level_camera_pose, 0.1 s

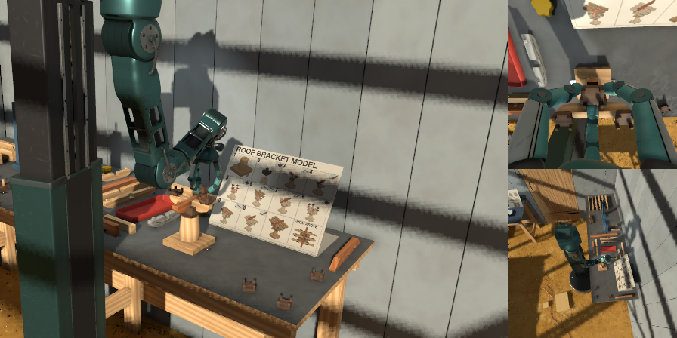R -133 520 1482, 0 100 0, 46 0 -89, 34, tips 0 -26 152, 23 13 152, -20 12 151. Base. Camera 696, 2 29 96, 100 -7 0
R467630621500600500546500411034t500500500i500500500m500500500 B500500500

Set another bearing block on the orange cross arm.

R467631620500600500546500411020t500505498i496494497m502499499
